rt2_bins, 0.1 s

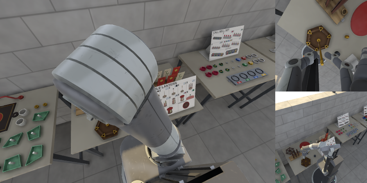R 378 262 1022, 5 -7 -100, 63 -77 8, 21, tips 0 -23 176, 30 124 157, 0 21 178, -30 124 157. Base. Camera 9 133 1681, 55 -19 -81, -33 -95 0

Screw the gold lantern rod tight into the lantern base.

0 128 128 128 128 128 169 219 128 128 128 128 128 128 128 128 128 128 128 128 128 128 128
